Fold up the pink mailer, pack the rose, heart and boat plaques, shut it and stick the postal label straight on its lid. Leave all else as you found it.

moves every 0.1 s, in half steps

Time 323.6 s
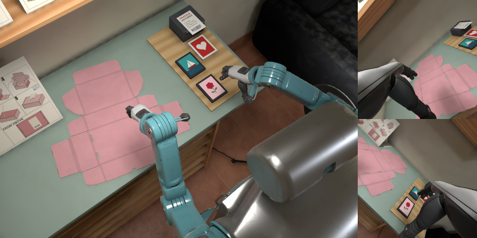C565 R553785411500600500436500577096t515488623i521606624m504606625e631775384 L477770367500600500564500423096t515512623i521394624m504394625e503778305

hold
B501505498
B503518495
B506533490
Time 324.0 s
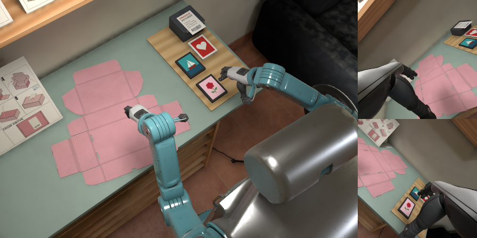C565 R551786409500600500437500578096t515488623i521606624m504606625e629775382 L475769366500600500563500422096t515512623i521394624m504394625e500778304

B508544486
B509548485
B508545487
B506536489
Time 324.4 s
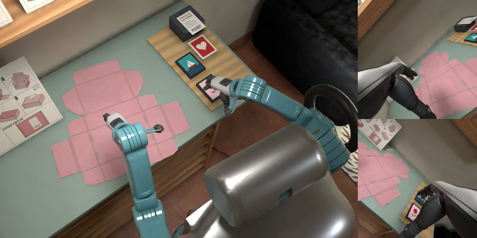C565 R537785399500600500440500580096t515488623i521606624m504606625e615775370 L458770359500600500560500420096t515512623i521394624m504394625e483778297

B503521493
hold
hold
hold
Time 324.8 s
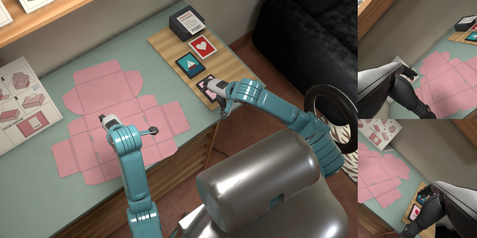C565 R536785398500600500441500581096t515488623i521606624m504606625e611775366 L457770358500600500559500419096t515512623i521394624m504394625e478778295

hold
hold
hold
hold
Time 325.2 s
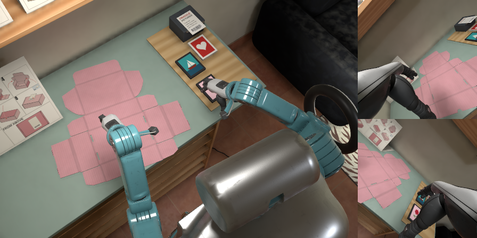C565 R535785398500600500441500581096t515488623i521606624m504606625e611775366 L456770358500600500559500419096t515512623i521394624m504394625e478778295

hold
hold
hold
Li499500500m500505500
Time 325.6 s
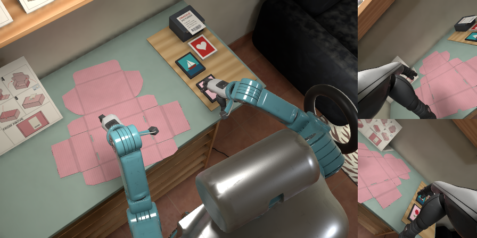C565 R535785398500600500441500581096t515488623i521606624m504606625e611775366 L456770358500600500559500419096t515512623i521394624m504394625e478778295

Li497500500m500529496
Li496500500m501553477
Li495500500m502552460
Lm501530456
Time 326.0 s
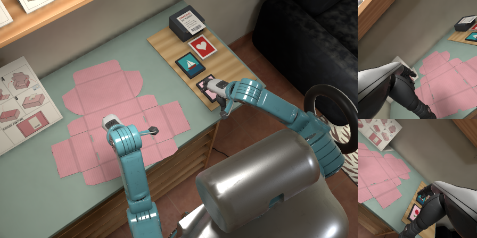C565 R535785398500600500441500581096t515488623i521606624m504606625e611775366 L456770358500600500559500419074t515512623i516395624m505452594e478778295

Lm501510472
Lm501501489
Lm500501497
hold
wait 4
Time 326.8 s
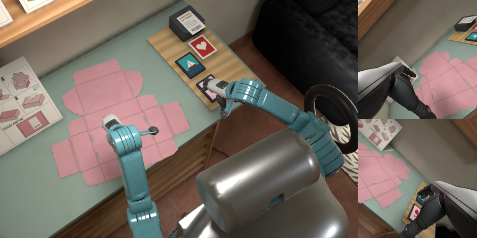C565 R535785398500600500441500581096t515488623i521606624m504606625e611775366 L456770358500600500559500419072t515512623i515395624m506457575e478778295

hold
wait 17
R488502507501498498500 L478510505500502500500e470500490
R474506514502494494500 L454520511498506499500e437496479
R458510520502492492500 L428532516497508497500e414490471
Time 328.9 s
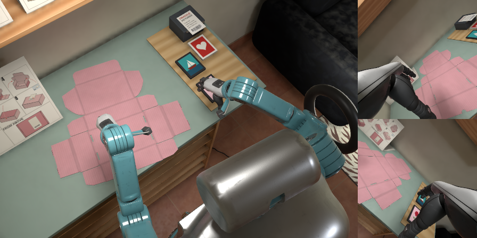C565 R533786399502600500439501579096t515488623i521606624m504606625e608774368 L452772359500600499557499418072t515512623i515395624m506457575e472777293

R450512526502490492500 L412538520497510497500e405482467
R447512528503488490500 L406540521497510497500e404474464
R447512528504488491500 L405540523499512498500e412466466
R447512528504488491500 L403542522499512498500e436468477
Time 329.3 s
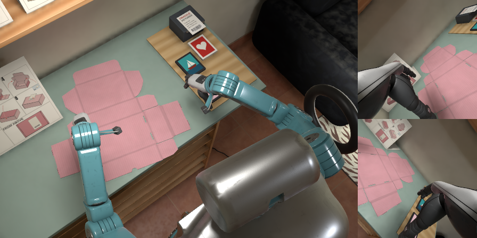C565 R522789405509600503433504574096t515488623i521606624m504606625e597773373 L432780364502600496551495414072t515512623i515395624m506457575e452772286

R447512528503488490500 L404542520499510498500e458472493
R447512528502490492500 L405540523499510498500
R447512528504490493500 L408540521498510499500
R457510522504490493500 L423534517498510499500
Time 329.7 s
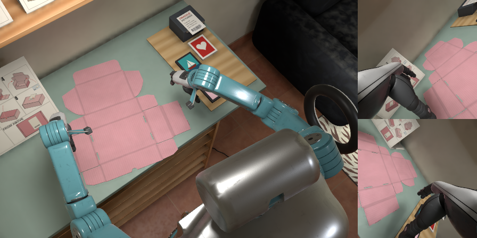C565 R509792412517598506427508568096t515488623i521606624m504606625e585770376 L410790368504600492543492410072t515512623i515395624m506457575e444765287

R469508517502492494500 L443524514498508499500
R483504508 L471512509
L493504504
hold
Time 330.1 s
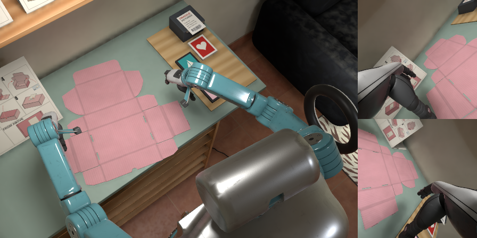C565 R506793413519598507426509566096t515488623i521606624m504606625e581769377 L404792370504600492541491409072t515512623i515395624m506457575e442760289

hold
hold
hold
hold
R500506500 L500506500
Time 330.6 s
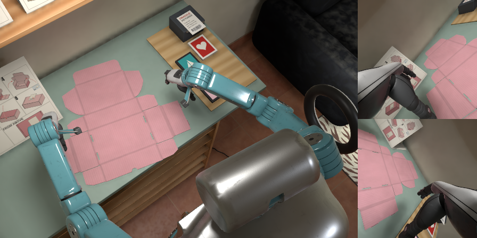C565 R506792413518598507426509566096t515488623i521606624m504606625e581769377 L404792370504600492541491409072t515512623i515395624m506457575e442760289

R499518502e497522497 L500518500e500520500
R500532500e495542497 L500534500e498540501
R500546500e495554497 L500548500e498550501
R499554502e498554493 L498554499e498550499
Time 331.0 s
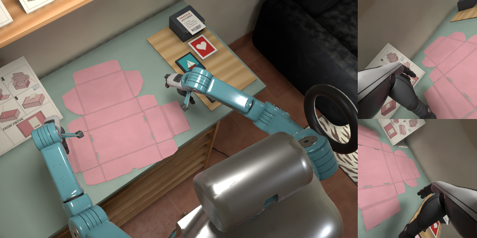C565 R506801414518598507426509566096t515488623i521606624m504606625e580777376 L404801370504600492541491409072t515512623i515395624m506457575e442768289

R500550500e497550495 L500550500e498548499
R500542500e498546499 L500540500e498546501
R500538500e498546501 L500538500e496544501
R500538500e496546501 L500540500e496546501
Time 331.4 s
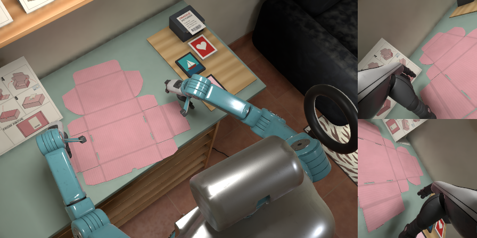C565 R506810414518598507426509566096t515488623i521606624m504606625e580787376 L404811370504600492541491409072t515512623i515395624m506457575e441778289

R500540500e496548501 L500542500e496546501
R500542500e496548501 L500540500e496546501
R500538500e496546501 L500538500e495546503
R500538500e496546501 L500536500e495546503
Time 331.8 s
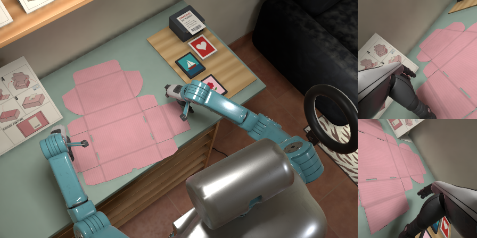C565 R506819414518598507426509566096t515488623i521606624m504606625e579798376 L404819370503600492541491409072t515512623i515395624m506457575e440788289

R500532500e495546503 L500532500e493546502
R500520500e493540504 L500520500e491538502
Re493520502
R501500498 L500498500
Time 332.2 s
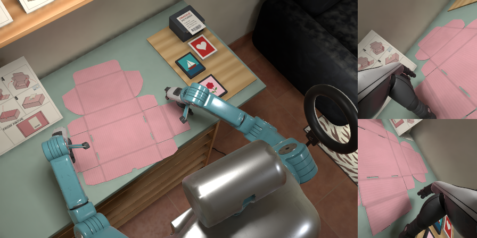C565 R506823414518598507426509566096t515488623i521606624m504606625e578805377 L404823370504600492541491409072t515512623i515395624m506457575e439796290

R501498498
hold
hold
hold
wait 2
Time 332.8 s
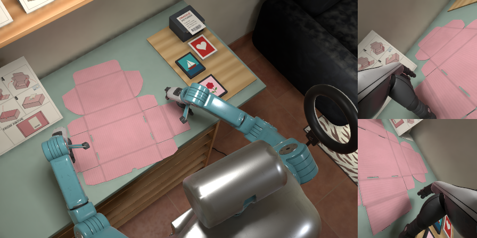C565 R506822413518598507426509566096t515488623i521606624m504606625e578805376 L404823370504600492541491409072t515512623i515395624m506457575e439795290

hold
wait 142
R493518513 L491518512
R480540528 L481538526
R471560540 L473558538
